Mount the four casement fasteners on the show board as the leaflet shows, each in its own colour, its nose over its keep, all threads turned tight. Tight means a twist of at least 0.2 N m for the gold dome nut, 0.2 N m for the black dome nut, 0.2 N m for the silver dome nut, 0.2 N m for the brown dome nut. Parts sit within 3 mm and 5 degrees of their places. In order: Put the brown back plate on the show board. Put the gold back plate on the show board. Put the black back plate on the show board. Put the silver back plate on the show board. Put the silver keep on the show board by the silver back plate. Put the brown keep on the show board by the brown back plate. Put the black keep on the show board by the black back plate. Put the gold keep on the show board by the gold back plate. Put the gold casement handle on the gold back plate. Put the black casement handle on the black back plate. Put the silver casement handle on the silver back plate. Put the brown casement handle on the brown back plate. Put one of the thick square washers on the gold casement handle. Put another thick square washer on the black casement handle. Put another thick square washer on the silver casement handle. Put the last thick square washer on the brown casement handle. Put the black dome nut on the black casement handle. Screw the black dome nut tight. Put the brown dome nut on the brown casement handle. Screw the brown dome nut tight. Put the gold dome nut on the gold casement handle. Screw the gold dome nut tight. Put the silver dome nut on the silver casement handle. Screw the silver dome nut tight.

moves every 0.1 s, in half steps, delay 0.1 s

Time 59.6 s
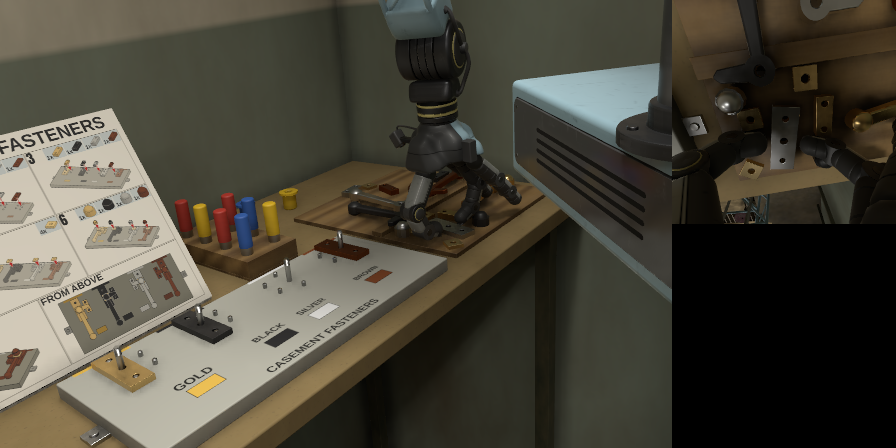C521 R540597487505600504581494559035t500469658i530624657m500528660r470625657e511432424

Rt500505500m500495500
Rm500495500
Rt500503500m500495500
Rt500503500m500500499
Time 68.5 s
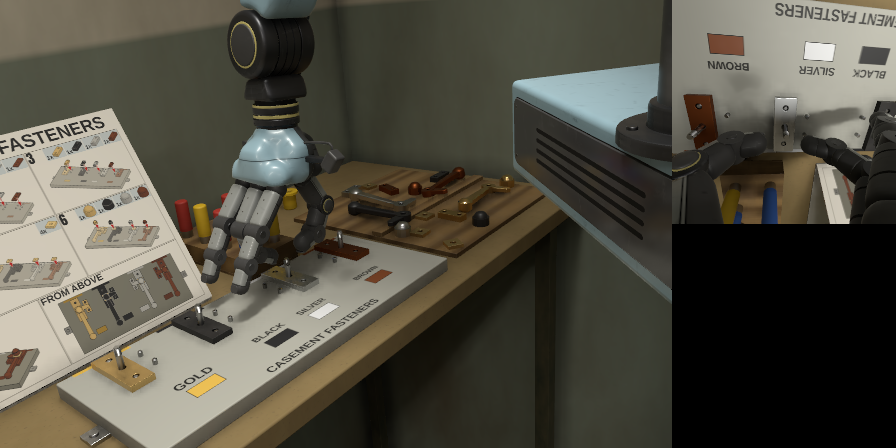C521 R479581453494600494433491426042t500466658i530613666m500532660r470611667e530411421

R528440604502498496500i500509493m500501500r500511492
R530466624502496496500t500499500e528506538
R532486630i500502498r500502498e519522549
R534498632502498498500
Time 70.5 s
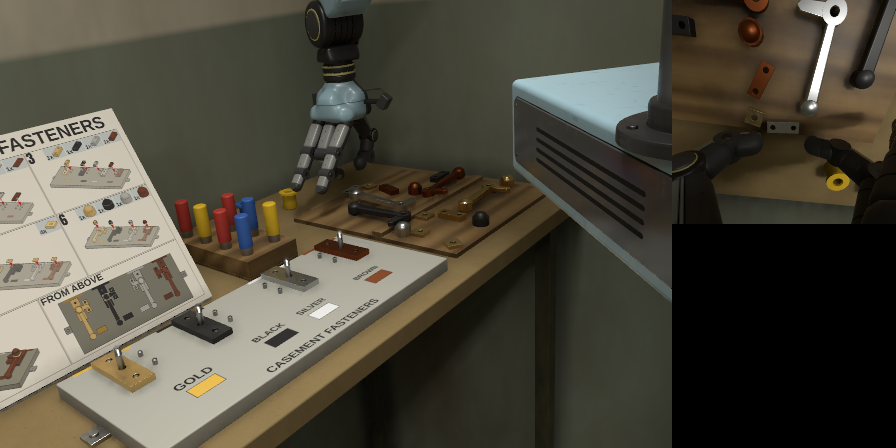C521 R503588547500600499439499421045t500464658i530624657m500533660r470622659e545449464

hold
R500500500
hold
R500504500500498500500
R500518502
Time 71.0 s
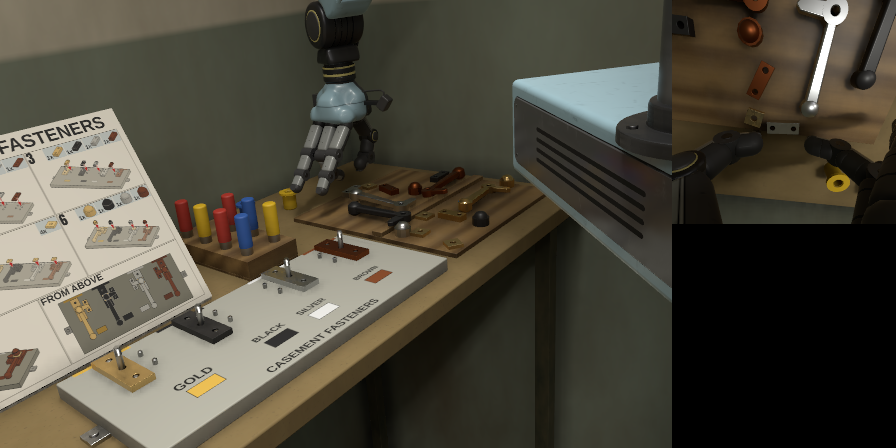C521 R503588547500600500439500421045t500464658i530624657m500533660r470622659e544449464

R500530504500496500500
R500536502
R500530500e490520503
R500522498
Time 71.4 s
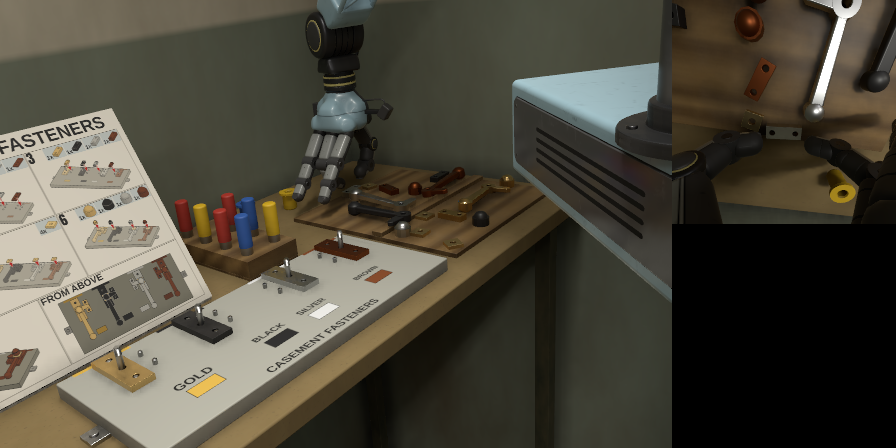C521 R503593547500600500441500419045t500464658i530624657m500533660r470622659e543454466

R500512500
hold
R502502500
Rt500501500m500498500r500503497
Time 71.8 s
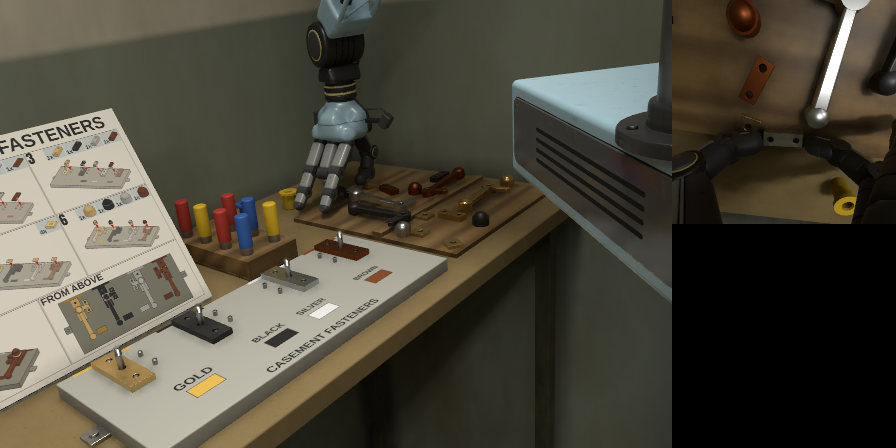C521 R503596547500600500441500419045t500464658i530624657m500533660r470622659e543455466

Rt500503500m500495500
hold
Rt500504500m500495500r500503497
Rt500501500m500499500
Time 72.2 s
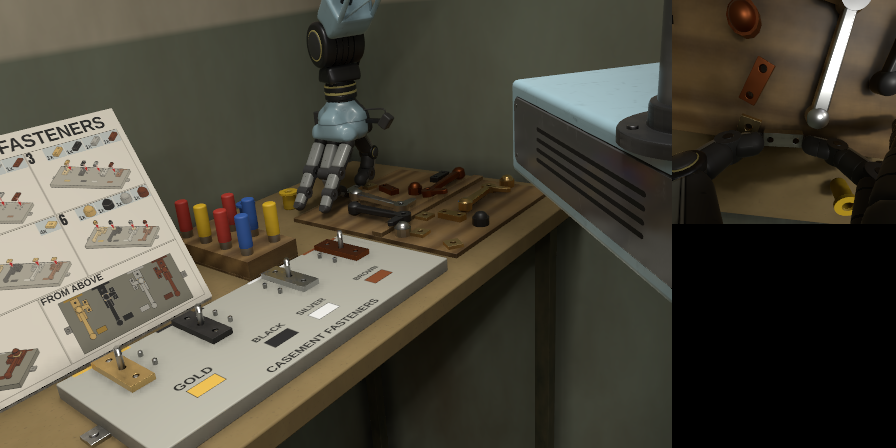C521 R503596547500600500441500419040t500466658i530624657m500529660r470621660e543455466

Rt500504499i500498502m500496498r500502498
R500500500i500494505m500495498r500500499
R500498500i500493506r500499501
R500496500i500494505r500499500
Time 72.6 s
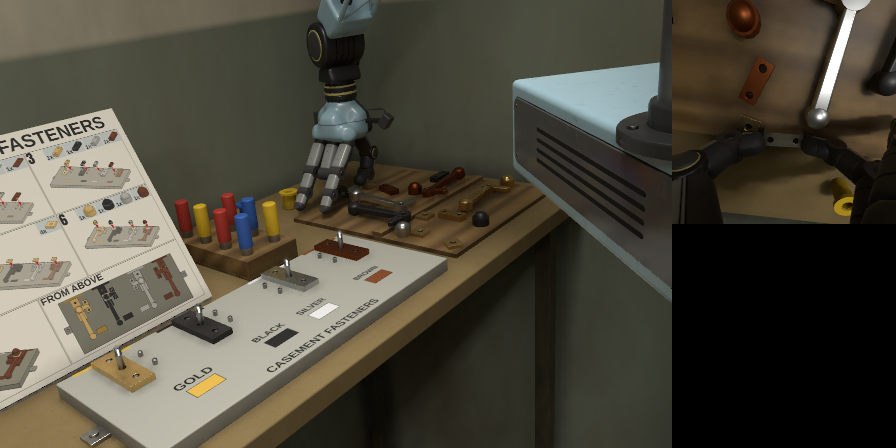C521 R503596547500600500441500419038t500467658i530621660m500529659r470618662e543455466

R502494500t500504499i500495504r500500499
R502490500i500496503m500494499r500499500
R500484500t500505498i500496503m500493498r500493505
R500480500i500496503m500492497
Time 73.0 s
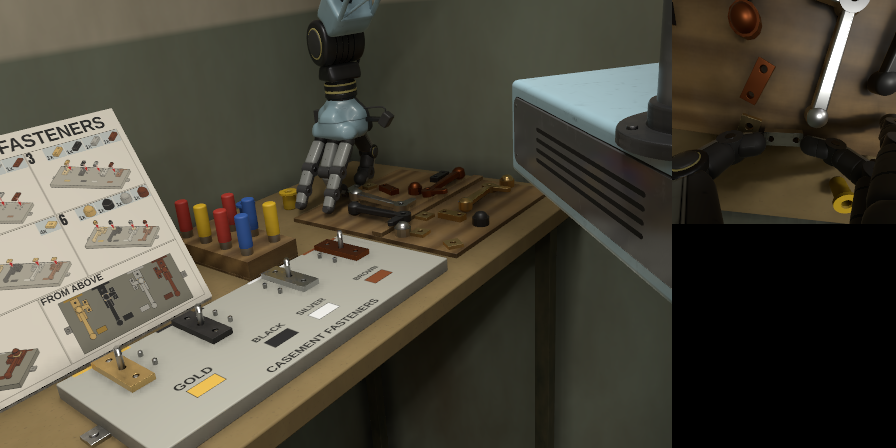C521 R503594547500600500441500419037t500468658i530615665m500528660r470617663e543453465

R500476500t500506498i500495503m500491497r500493505
R500476500t500507497i500496503m500490496r500492505
R500482500i500495503m500489496r500492505
R500490500t500508497i500494503r500492504
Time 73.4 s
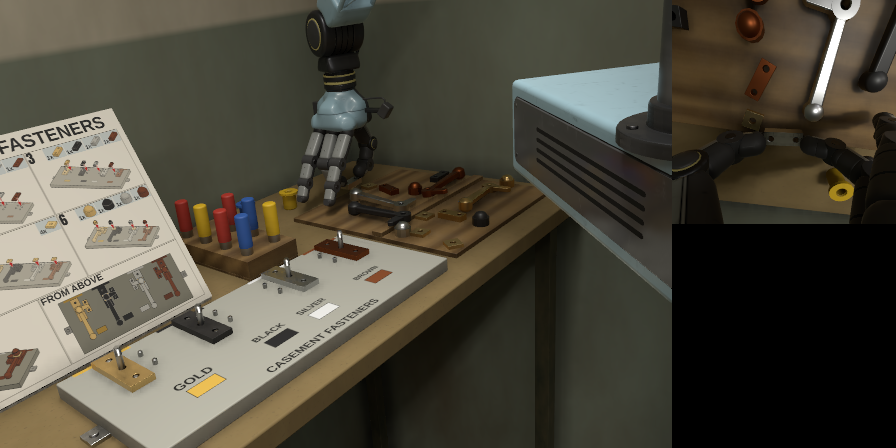C521 R503590547500600500441500419037t500468658i530610669m500528660r470607670e544451464

Rm500488495r500493504
Rt500509497i500494503m500487495r500494503
R500498500i500492504r500495503
hold
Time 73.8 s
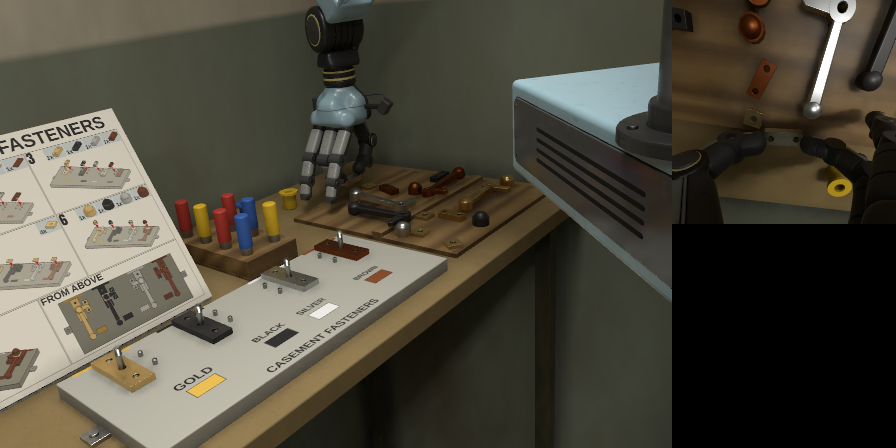C521 R503589547500600500441500419037t500468659i530602672m500528660r470599674e544450464

R500490500500498500500i500494503r500497501
R498470496500490500500
R497446488500482500500
R492426467500472500500
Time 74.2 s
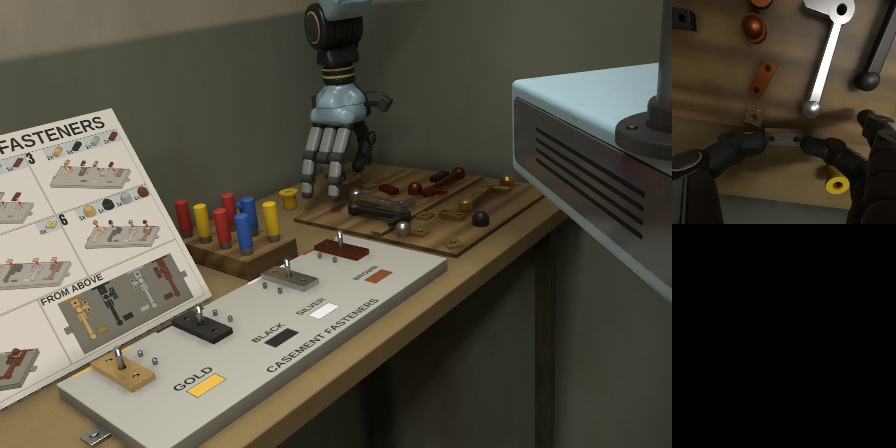C521 R503586547500600500445500417037t500468659i530595676m500529661r470595676e545446463

R485420443498466500500
R473432410498460500500
R467454384496456500500e499420446
R460476369496454500500e493430445
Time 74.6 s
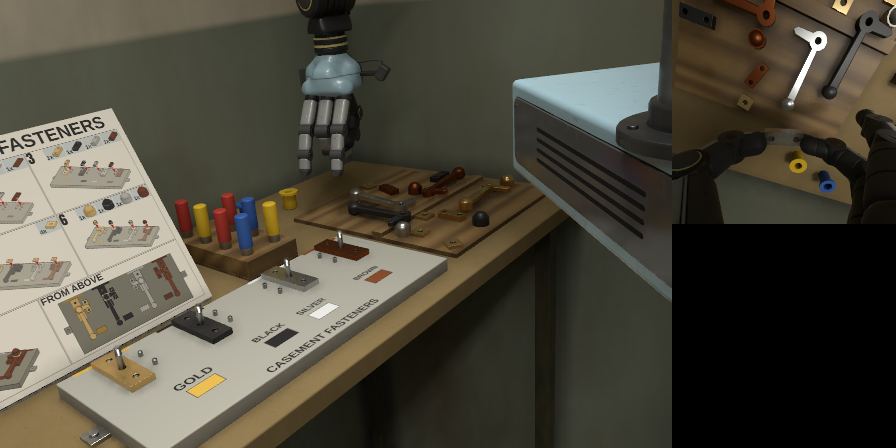C521 R499572533500600500467500406037t500468659i530595676m500529661r470595676e547430454

R460490367496454500500e491442449
R460498365496454500500e491452453
R462500365496454500500e491458453
R460500363496454500500e489462455
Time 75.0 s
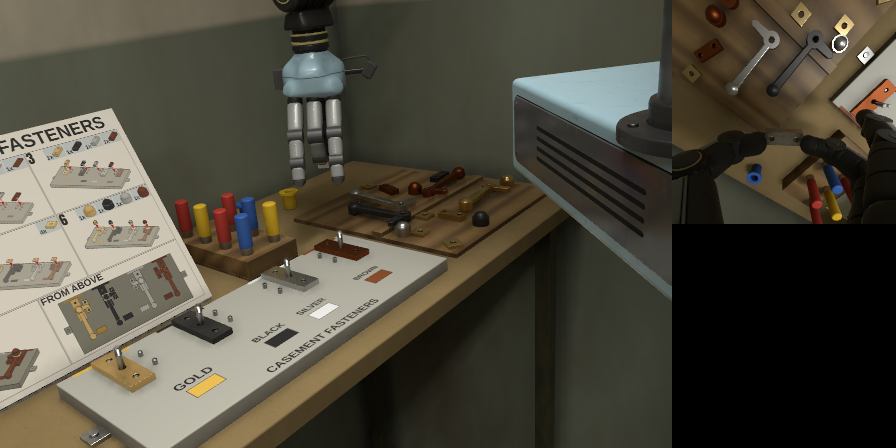C521 R491570506500600498499498400037t500468659i530595676m500529661r470595676e545419443

R462500365496456500500e487466455
R460498365496456500500
R460500365496454498500
R460502365496454498500
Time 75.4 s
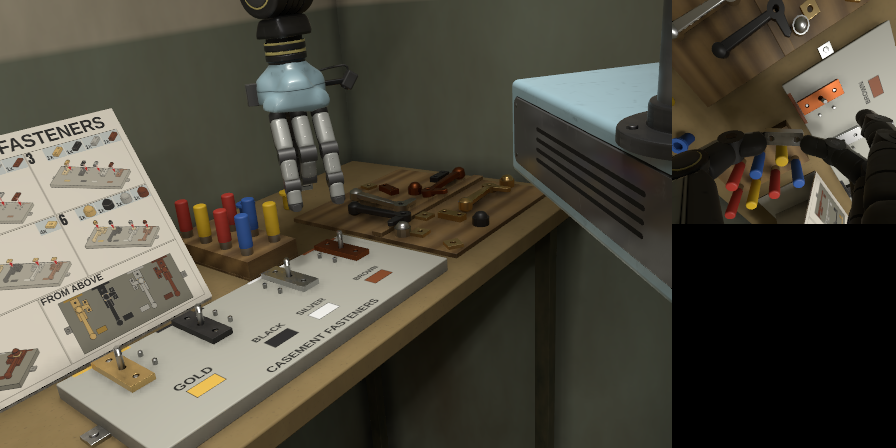C521 R483570478501600497531496405037t500468659i530595676m500529661r470595676e542412434

R462512369496456500500
R465528382498458500500e462500470
R472546400498460498500e453516477
R478560429498466498500e452530493
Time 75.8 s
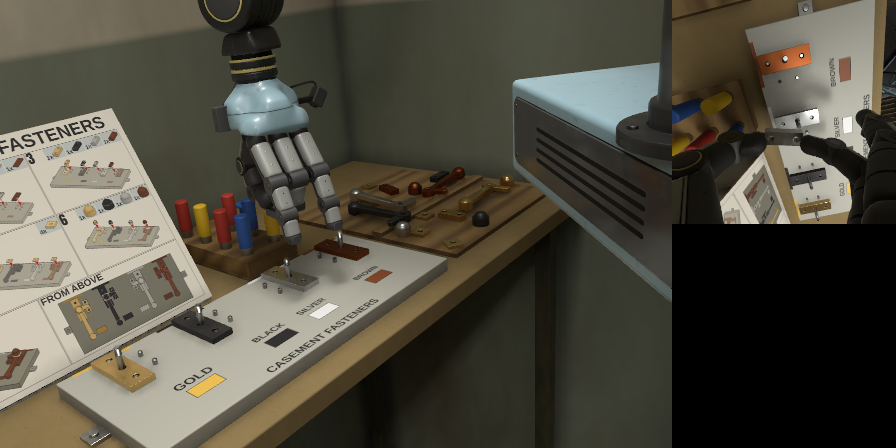C521 R476573453503600496559495419037t500468659i530595676m500529661r470595676e535412427

R487564457498474500500
R495552480498482500500
R499538490498488500500
R500520498
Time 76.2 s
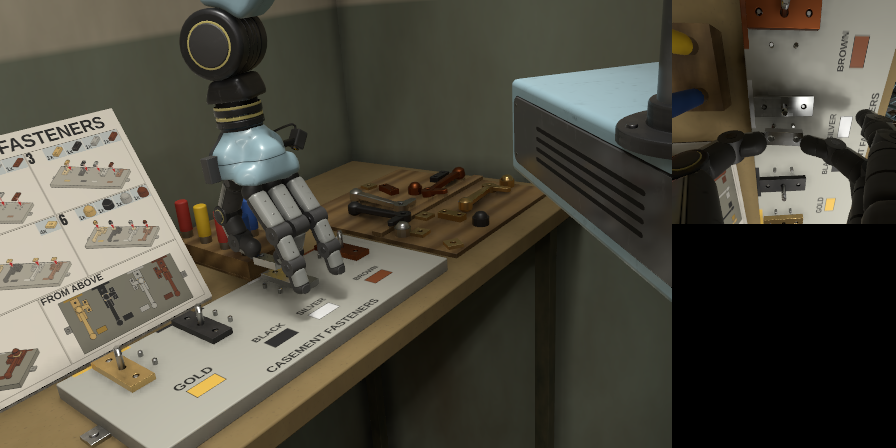C521 R473585444505600496572494431037t500468659i530595676m500529661r470595676e528419429

R502508500500496500500
hold
R500498500
hold
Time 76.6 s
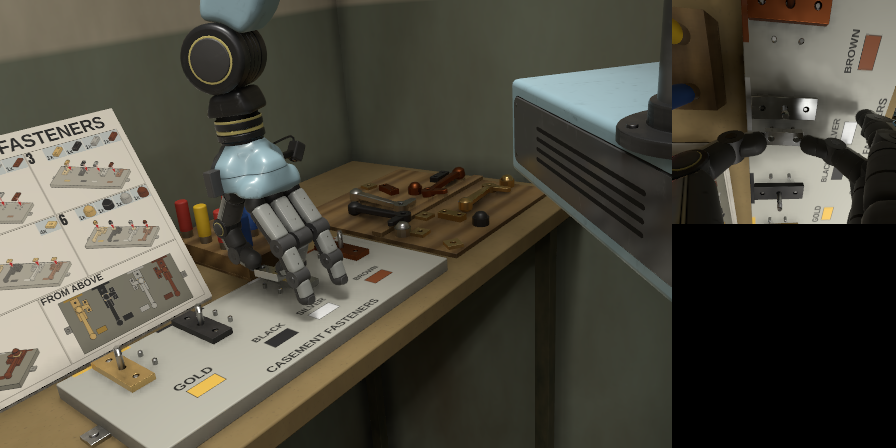C521 R473587444505600496574493433037t500468659i530595676m500529661r470595676e528419430

hold
R500500500
R500506500
R500510500
R500512500
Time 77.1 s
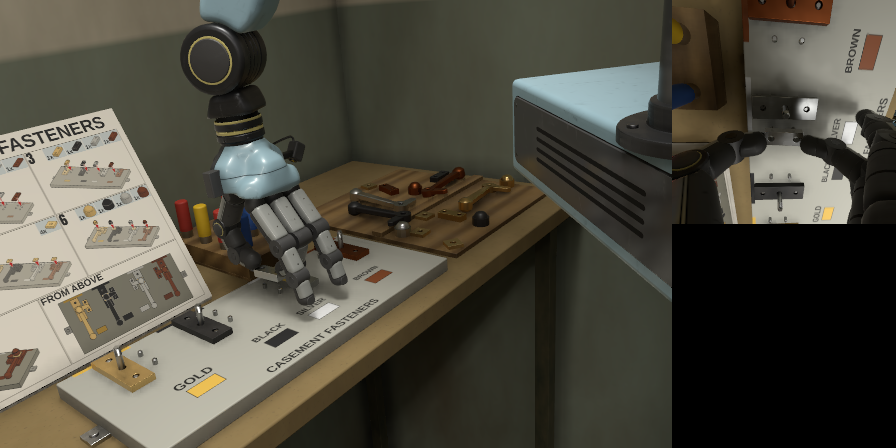C521 R473588444505600496574493433037t500468659i530595676m500529661r470595676e527420430

R500510498
R500512498
R502512500
R502512500
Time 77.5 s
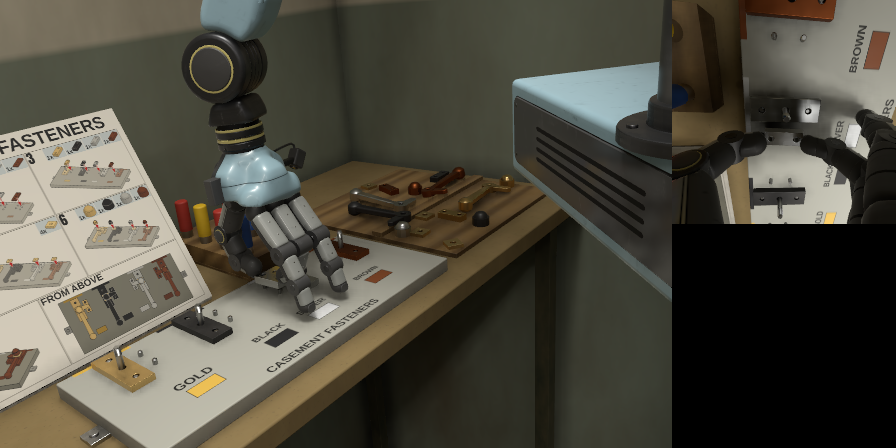C521 R473590444505600496574493433037t500468659i530595676m500529661r470595676e526422431

R500508500500500502500
hold
hold
Rt500506497m500490496
